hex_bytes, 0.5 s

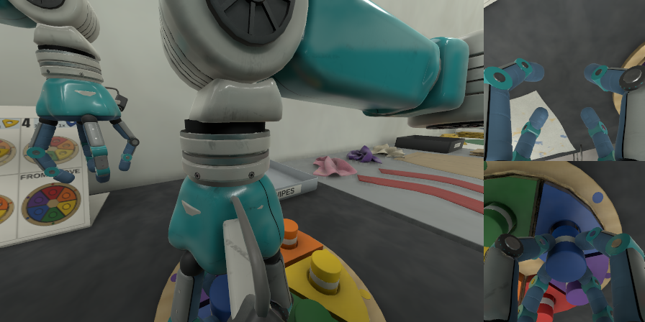R -11 164 111, 0 100 0, -82 0 57, 29, tips 0 -21 123, 23 0 123, 0 22 123, -21 0 123. L -227 81 241, 0 100 -1, 65 0 76, 53, tips 0 33 123, 33 0 123, 0 -33 123, -33 0 123. Base. Camera 242, 0 27 96, 100 0 0

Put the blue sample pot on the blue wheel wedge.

7EA7EF84E813819800E398008008008008008008008008008018007F4800800800800800800951800800800800800800800800800800800800800800800
